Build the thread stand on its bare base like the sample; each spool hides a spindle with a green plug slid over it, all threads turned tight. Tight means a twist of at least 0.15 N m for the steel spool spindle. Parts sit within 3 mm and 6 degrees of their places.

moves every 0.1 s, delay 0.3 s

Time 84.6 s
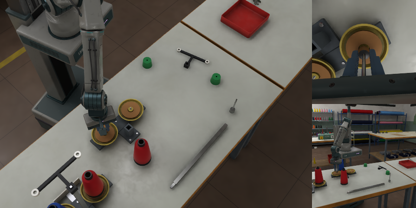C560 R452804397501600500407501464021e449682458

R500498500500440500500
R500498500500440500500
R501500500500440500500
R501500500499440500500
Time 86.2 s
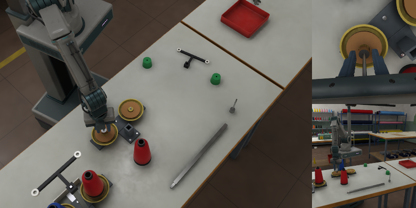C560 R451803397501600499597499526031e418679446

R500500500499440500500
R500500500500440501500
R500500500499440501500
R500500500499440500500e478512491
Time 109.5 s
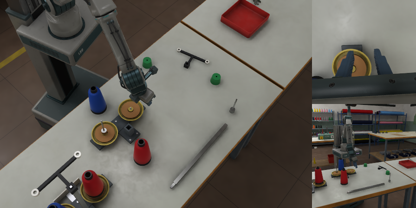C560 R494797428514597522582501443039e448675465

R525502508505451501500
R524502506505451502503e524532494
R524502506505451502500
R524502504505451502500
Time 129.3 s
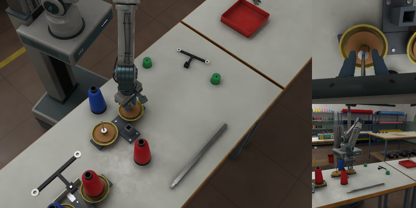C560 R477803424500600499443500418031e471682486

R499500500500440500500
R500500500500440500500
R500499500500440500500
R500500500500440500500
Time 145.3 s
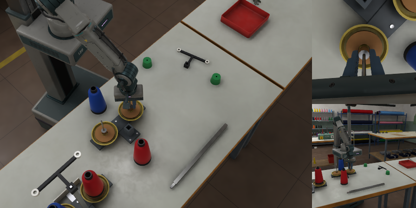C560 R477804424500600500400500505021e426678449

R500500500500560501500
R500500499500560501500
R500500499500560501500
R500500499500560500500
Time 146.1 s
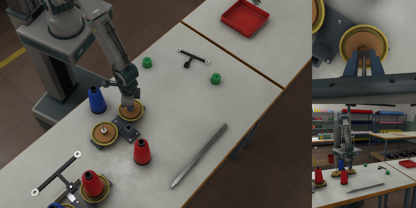C560 R477804424500600500515500599021e441674461

R500500499500560500500
R500500499500560500500
R500500499500560500500
R499500499500560500500
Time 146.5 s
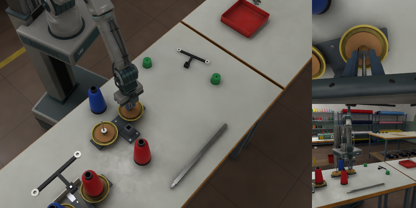C560 R477804424500600500577500563021e448674466

R499500498500560500500
R499500498500560501500
R499500498499560501500
R499500499499560501500
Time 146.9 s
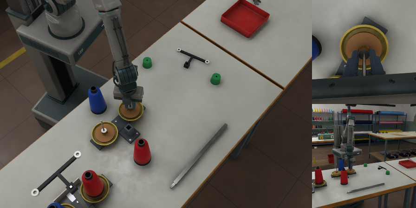C560 R477804425501600501597499474021e455675472

R499500499499560500500
R499500499500560500500
R499500499500560500500
R499500499500560501500
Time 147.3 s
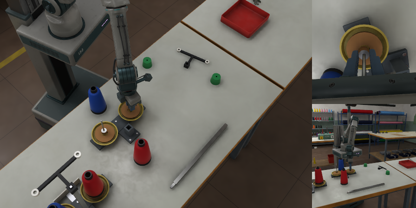C560 R477804424500600500546500411021e463677478

R498500499500560501500
R498500499500557501500
R498500499499537500500
R499500499499515501500
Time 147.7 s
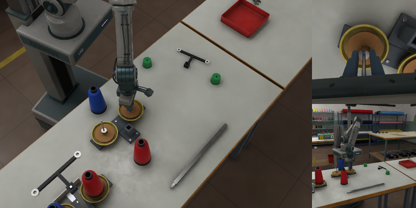C560 R477804424500600500465500406021e470681484

hold
R499500499500500501500
hold
R498500499500487500510
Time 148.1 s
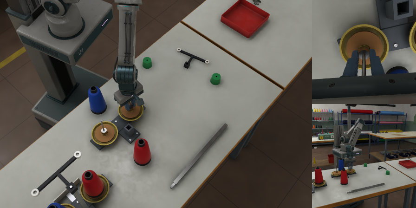C560 R477804424501600500422500438021e474685488

R498499499500464500500
R499499500500446500500
R500499500500440501500
R500499500500440501500
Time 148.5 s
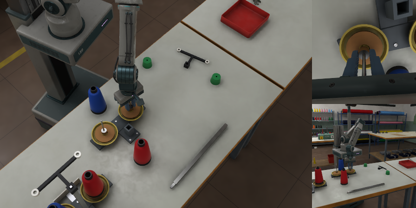C560 R477804424500600500424500435030e474684488

R500499500500440500500
R500499501501440500500
R500500501500440500500
R500500500500440500500
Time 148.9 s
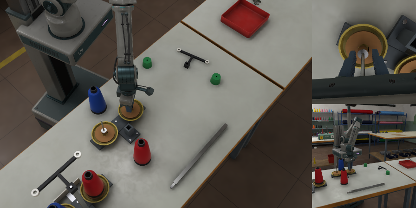C560 R477803424499600499492499400031e468680483

R499500500500440500500
R500500499500440501500
R500500500500440501500
R500500500500440500500
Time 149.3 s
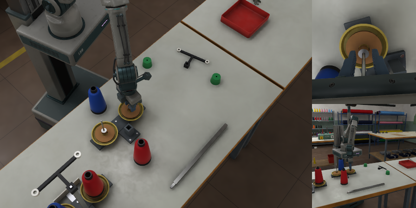C560 R477803424500600499569500427031e460676477

R500500500501440500500
R500499500500440500500
R501500500500440500500
R500500501500440500500
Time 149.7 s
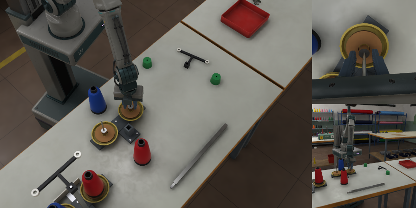C560 R477803424500600499600500503031e453674471

R500500500500440501500
R500500500500440500500
R500500500500440500500
R499500500500441500500
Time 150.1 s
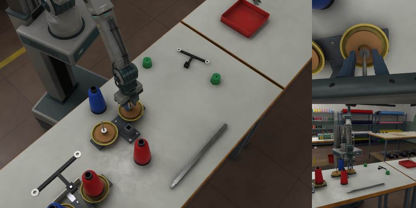C560 R477803424500600499565500576031e446673465

R500500501500441500500
R500500501500440500500
R500500500500440500500
R500500500500440500500
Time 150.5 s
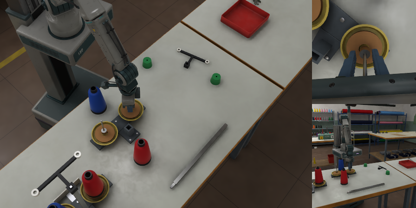C560 R477803424500600500487500599031e439674459

R500500500500440500500
R500500500500440500500
R500500500500440500500
R500501500500440500500
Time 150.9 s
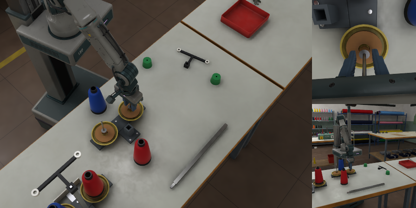C560 R477803424500600500418500557031e431675453

R500501500499440500500
R500502500500465500500
R500501500500510500500
R500501500500546500469
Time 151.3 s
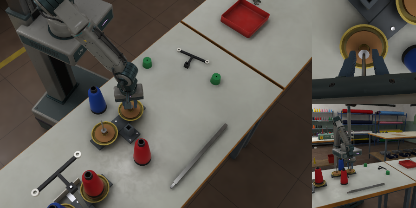C560 R477803424500600500401500487031e424679447

R501500501500559500500
R499500500500560500500
R500500500500560500500
R500500500500560500500
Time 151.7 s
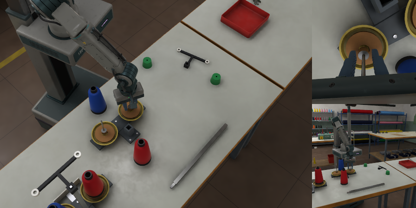C560 R477804424500600500404500474021e424679447

R500500500500561500500
R500500500500561500500
R501500500500561500500
R501500500500552500500
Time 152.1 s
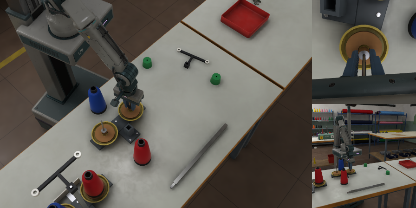C560 R477804424500600500416500554021e431676453

R500499499500537500500
R500499499499525500500
R500500499499521500500
R500500499500520500500
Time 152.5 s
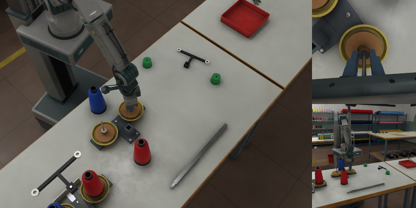C560 R477804424500600500481500598021e438674459

R500500499500520499500
R499500499500529500500
R500500499500544500500
R500500499500555500500
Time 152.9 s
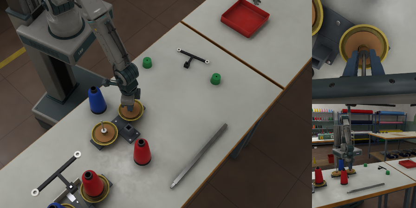C560 R477804424500600500513500599021e441674461

R499500499499560500500
R499500499500552500500
R499500499500538500500
R499500500500526500500
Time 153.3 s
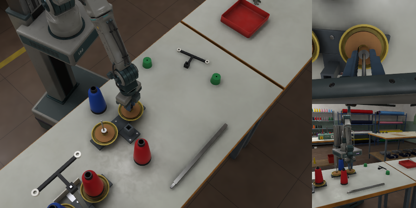C560 R477804424500600500562500578021e446674464

R499500500500521501500
R499500500500520500500
R499500500500520500500
R499500500500528500500
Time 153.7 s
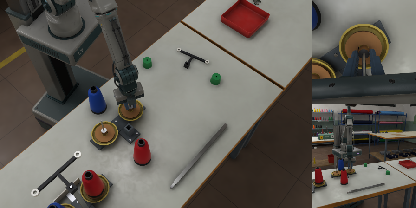C560 R477804424500600500595500532021e451674469

R499500500500543500500
R499500500500555500500
R499501500500560500500
R499501500500561500500
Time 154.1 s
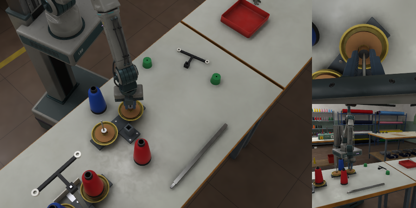C560 R477804424500600500600500507021e453674471

R500501500500561500500
R500501500500560500500
R501501500500560500500
R501500499500561500500
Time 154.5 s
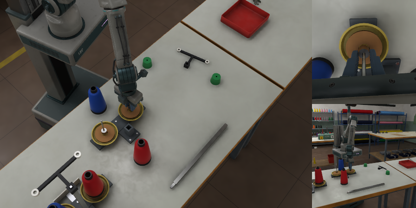C560 R477804424500600500571500430022e460676476

R501500499499561500500
R500500498499552500500
R500500500500495500500
hold
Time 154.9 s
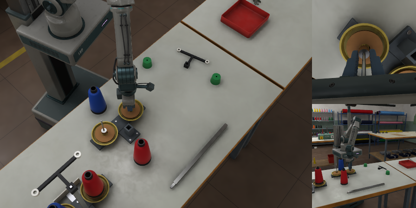C560 R477804424499600501506501400021e468680482

hold
hold
hold
R499500500500509500500
